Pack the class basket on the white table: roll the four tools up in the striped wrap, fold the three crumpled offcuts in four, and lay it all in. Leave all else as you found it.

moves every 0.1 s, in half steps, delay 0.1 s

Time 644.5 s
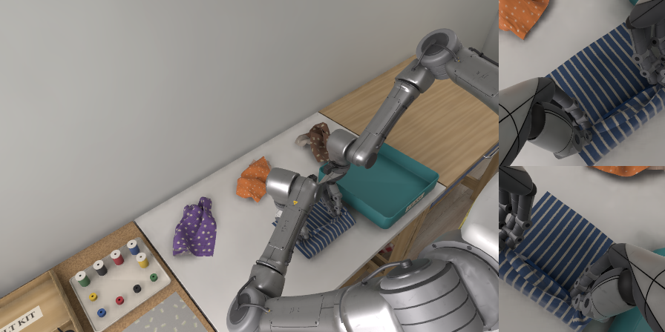C544 R559732434534574442446566552000t518549633i525560636m507558635r489552632e621620473 L530732411548574453538434435000t518452632i525439635m506442634r489445631e495692332

R495504506t501512495i498489496m500496498r500503500 L495504506t500490496i499510497m500502499r499498500
R496504505t499499499i499498498m500503499r500508500 L496504505t499502500i500502499m501496500r499492500
R498502503t498487501i499507499m500509500r500518502 L496502502t498513502i500494500m501491501r500492500
R498502503502500501500t497484501i499509499m500510500r500513500 L498500503502500501500t497516502i500492500m500490501r500491500
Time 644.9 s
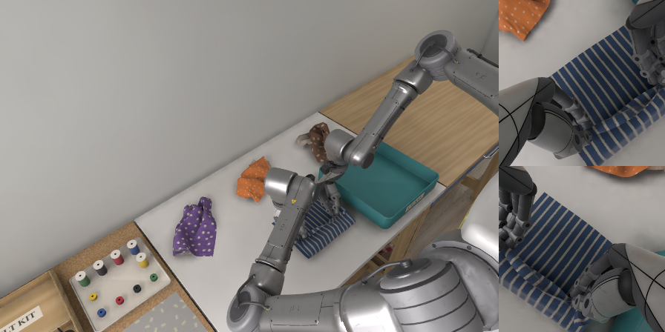C544 R558733436535574442446566552000t518546633i525560635m507561635r489560632e620621472 L529733413548574453538434435000t518455633i525439635m507438634r488439631e495692333

R498500503503500502500t497484502i500510500m500508501r500508499 L499500502t498514502m500493501r500492500
R499502502t499492501i500505501r500503498 L499502502503500502500t499506500
R498502503506500505500t500498500i500501500m500501500 L498502503506500505500
R498502503511500509500 L498502503511500509500
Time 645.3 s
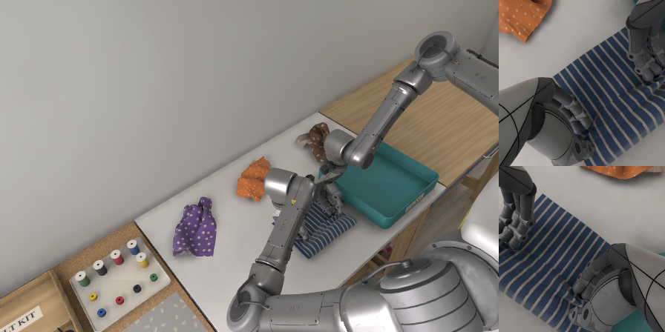C544 R557734437533576444445563554021t515532634i525569636m507569635r489569631e620622472 L528734414546576455539437433021t516468634i525431636m507431635r488431631e495692333

R498502503516500512500i500499500 L498502503516500512500
R499502502517500514500 L498502503517500514500
R499502502519500515500e518518504 L498502503519500515500t500500501
R498504503519500515500 L498502503519500515500
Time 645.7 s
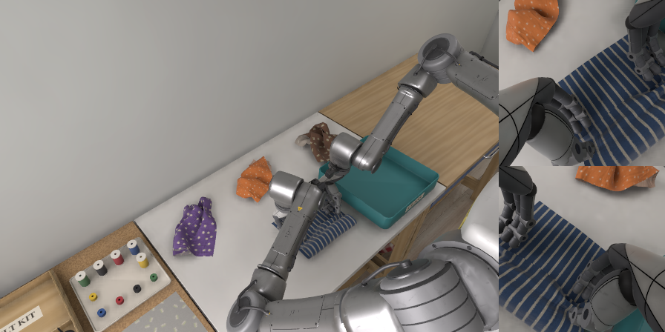C544 R555735438524587456438549562020t516533634i525569636m507569635r489570631e624624473 L527735416537586466546451426021t516468634i525431636m507431635r488431631e495693329

R498504503518500516500 L498502503520500513500
R498504503518500516500 L498506503520500513500
R498506503519500515500 L498504503519500515500
R498506503519500515500 L496506502519500515500
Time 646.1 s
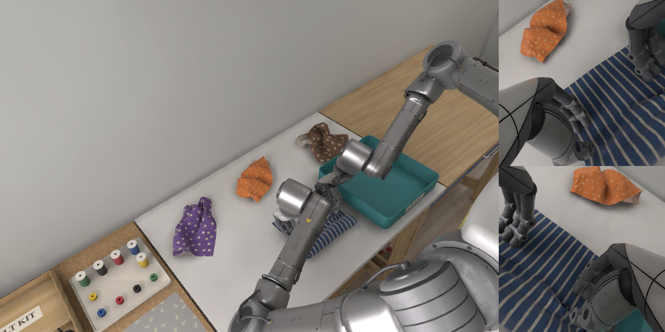C544 R554736440516593467434535567020t516533634i525569636m507569635r489570631e630631474 L526736417529593477549465420020t516467635i525431636m507431635r488431631e496695324

R496504502518500516500 L496506502519500515500
R496504502518500516500 L498506503519500515500
R499504502514500511500e508528496 L499504502516498512500
R502504501509500507500 L500502500509500507500
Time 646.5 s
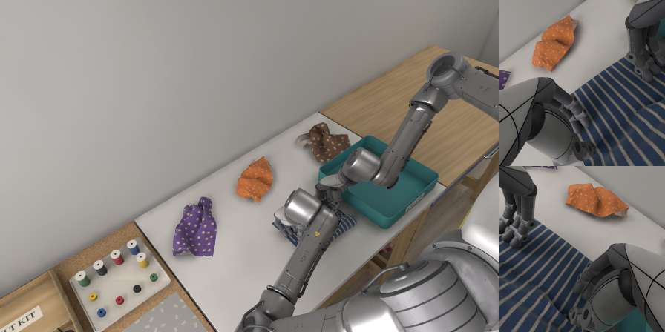C544 R553738441506598479431519570020t516533634i525569636m507569635r489570631e634638474 L524738418519598490553481417020t516467635i525431636m507431635r488431631e498698320

R500502500506500505500 L500502500505500504500
hold
hold
hold
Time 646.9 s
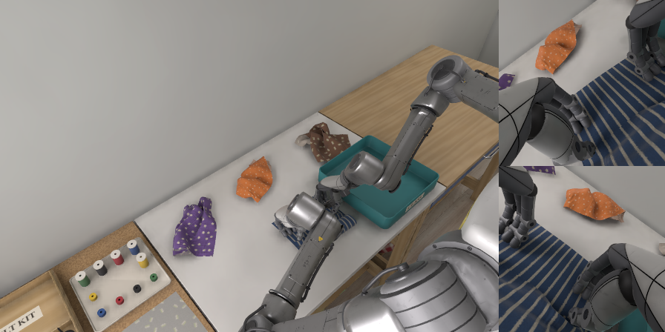C544 R553738442504598481431516570020t516533634i525569636m507569635r489570631e634640473 L524738419517598492553483417020t516467635i525431636m507431635r488431631e498698319

R501496498t500499500i500501500m500501500r500501500 L501496498t500501500m500499500r500499500
R501494498 L501494498503500500500
R504490498502500501500 L503488500
R504484498500500503500 L506484499504502501500
R505480497502498504500 L510480500
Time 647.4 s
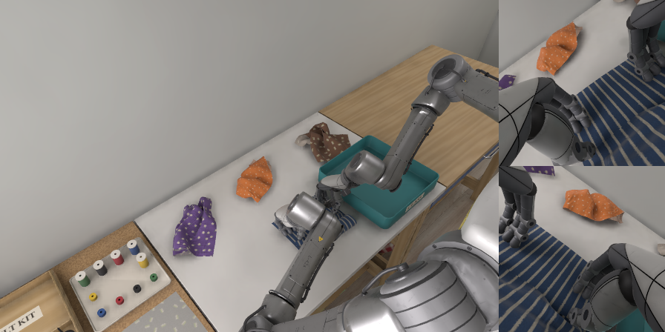C544 R553736442502598482431515570022t515532634i525569636m507570635r489571631e636639474 L525736419517598494552486416022t515468635i525431636m507430635r488430631e498698319

R504478495502498504500t500498500i500502500m500502500r500502500e508488503 L510480500504502501500t500501500i500499500
R503480492503498505500t499495500i500506500m500505500r500505500e503488502 L511480499506502502500t499504500i500495500m500496500r500496500
R504482488503498505500t499491500i500509500m500508500r500508500e506494502 L512480494506502502500t499507500i500492500m500493500r500492500
R505484484503496505500t498490500i500511500m500510500r500510500 L515482491506502502500t498510500i500490500m500490500r500490500
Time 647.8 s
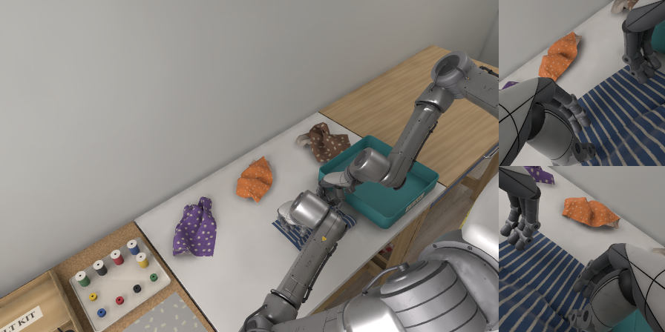C544 R554732441499599484429511570031t515527634i525575636m507574635r489575631e637637474 L527732419516599497551489415029t515472635i525427636m507427635r488426631e498698318

R506484482503496505500t498489500i500511500m500511500r500511500 L517484491506502502500t498511499i500489500m500489500r500489500e497500495
R505484481503498505500t498489500i500511500m500511500r500511500 L519486489506504502500t498511499i500489500m500489500r500489500
R506488479503498505500t498489500i500511500m500511500r500511500 L519488489506504502500t498511499i500489500m500489500r500489500
R507492478503498505500 L517492488506502502500t499509500i500491500m500491500r500491500
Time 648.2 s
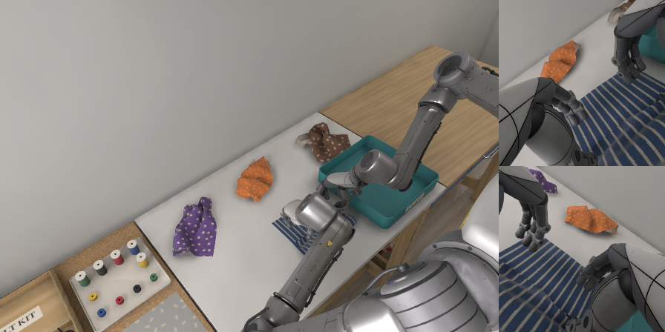C544 R555729437496599486427506568059t513514634i525589636m507588635r489589631e639638474 L530730417514599501550494413056t513485634i525413636m507413636r488412631e498699317

R507494478503498505500 L517494488506502502500
R507496478503498505500 L518496486504502501500
R509500479t500499500 L518500486504502501500
R509502479503498502500 L518500486503500502500
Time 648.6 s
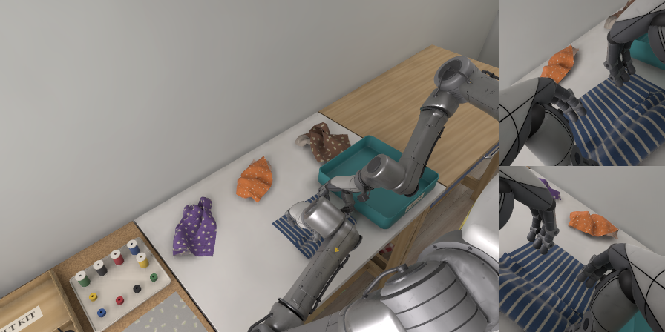C544 R556729432493599489426502568067t512509634i525593636m507592635r489593631e640641474 L534729415513599505548498413067t512491634i525408636m507408635r488407631e500700314

R509500479503498502500e497510498 L517500485503500502500
R509500479502500504500e497510498 L517500485504502501500
R509500479502500504500 L517502485504502501500
R508504481503498502500 L516502487503500502500
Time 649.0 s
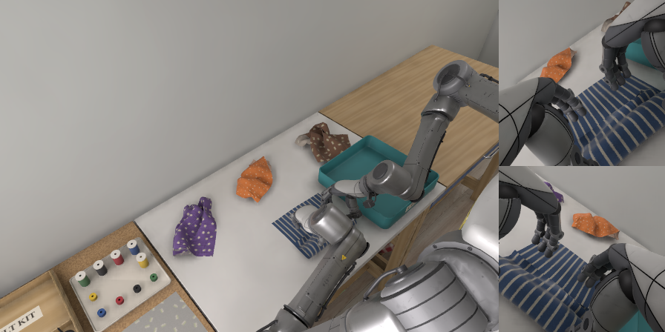C544 R558729429490599490426499567067t512509634i525593636m507592635r489593631e640644473 L537729413512599507548501412067t512491634i525408636m507408635r488407631e502702311

R508506483 L514504488503500502500
R506510489502500501500 L511510493
R503514492 L507516495
R501518496 L502518497
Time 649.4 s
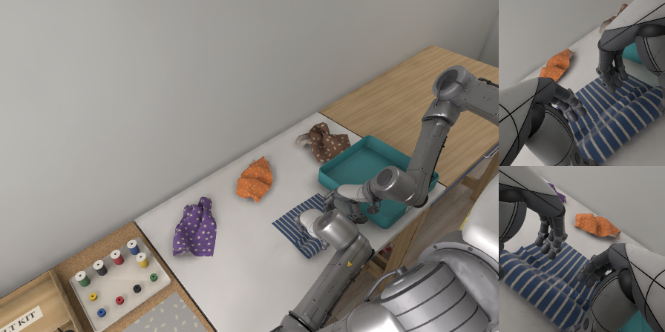C544 R559731427489599491426498567067t512509634i525593636m507592635r489593631e640648472 L539732411511599508548502412067t512491634i525408636m507408635r488407631e504704309

R500518497 L500518497
R501518498 L500518497e499498494
R502518497 L502518497e498498496
R501518498 L501518498
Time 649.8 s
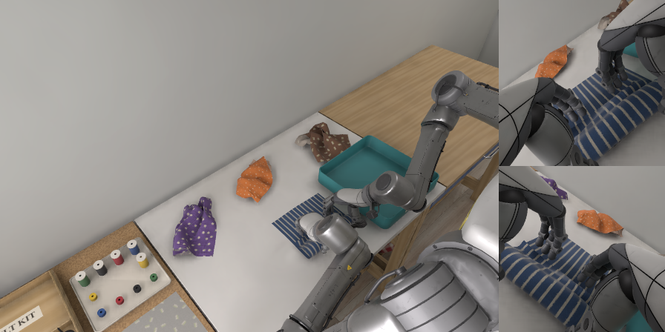C544 R559736426489599491426498567067t512509634i525593636m507592635r489593631e640651471 L540736411511599508548502412067t512491634i525408636m507408635r488407631e504704308

R501514498 L501516498
R501508498 L501510498
R501504498 L501504498
hold
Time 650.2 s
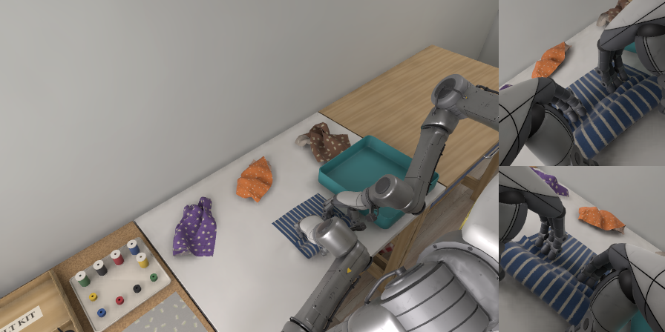C544 R559738426489599491426498567067t512509634i525593636m507592635r489593631e640653470 L540738411511599508548502412067t512491634i525408636m507408635r488407631e505704307

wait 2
R501502498r500498500 L498500499t500498500r500502500
R500502500t500505500i500498500m500499500r500495500e494496501 Lt500494500i500502500m500502500r500506500
R499502502t500501500i500499500r500499500 L500502500t500498500i500501500r500501500
R497500500498500499500t501504500i500496500m500495500r500497500 L500502500498500499500t501496500i500504500m500505500r500503500
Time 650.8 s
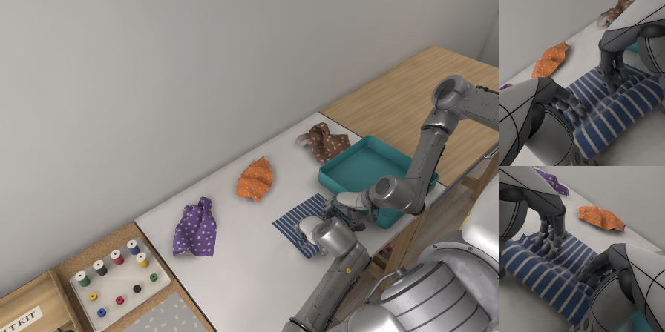C544 R559739427489599491426498567064t512512634i525592636m507592635r489590631e640652471 L539739411511599508548502412062t512487634i525409636m507409636r488411631e505704307

R498500499t501503500i500496500r500498500 L500500500t500500499i499500500m500501500r500503500
R500498500t501504500i500496500m500495500r500496500 L499498502t500495500i500503500m500501500
R500498500t501504500i500495500m500496500r500497500 Lt500491499i500505499m500502499r500504500
R500498500498500499500t500504500i500498500m500498500r500495500 L500498500498500499500t500491500i500505500
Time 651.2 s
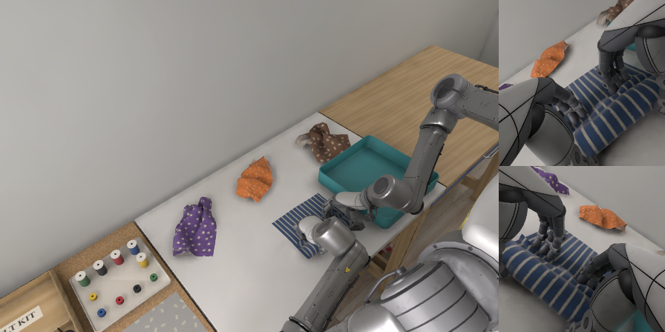C544 R558739427490599491426499567057t513514634i525588636m507587635r489587631e640652471 L539739412511599508548501412058t513485634i525411636m507411636r488413631e505704308

R499498502t500508499i500495499m500497499r500495500 L500498500t500492500i500505500m500504500r500503500
Rt500509499i500495499m500497499r500495500 L499498502t500494500i500504500m500504500r500504500
Rt500508499m500496500r500496500 Lt500495499i500505499m500505500r500505500
R500498500t500506499i500496500m500496500r500496500 L500498500t500495499i500505500m500505500r500505500
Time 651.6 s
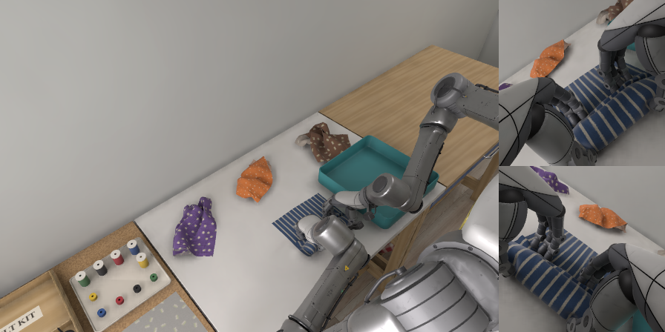C544 R558739427491599490426500567044t514522633i525582635m507582635r489581631e640651471 L539739412512599507548500412044t514476634i525417635m507416635r488418631e504704308

R497500500498500499500t500505499i500496500r500496500 L500498500498500499500t500495499r500504500
R497500500t500506500i500495500m500497500 L499500502t500494499i500505500
Rt500506500r500498500 Lt500494499i499506499m500502500r500502500
R500500500t500506500i500494500r500498500 Lt500493499r500502500
